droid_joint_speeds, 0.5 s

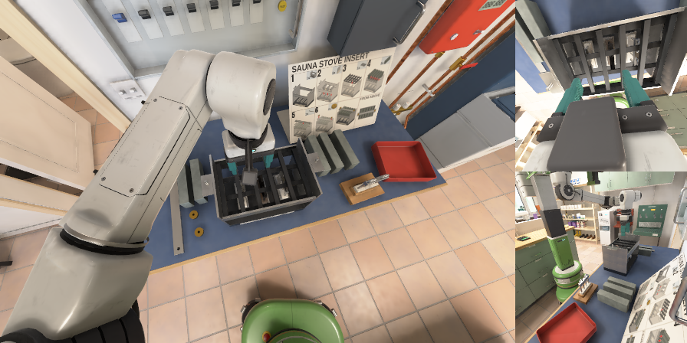R joints -86 74 87 106 -75 -97 -34, 695 220 260, 0 1 -100, 26 -97 -1, 75. Torso joints 531. Camera 502 197 649, 41 1 -91, 3 -100 0

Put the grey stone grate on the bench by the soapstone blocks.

[0.05, -0.05, 0.03, 0.10, 0.05, -0.01, -0.15, 0.20, 0.000]
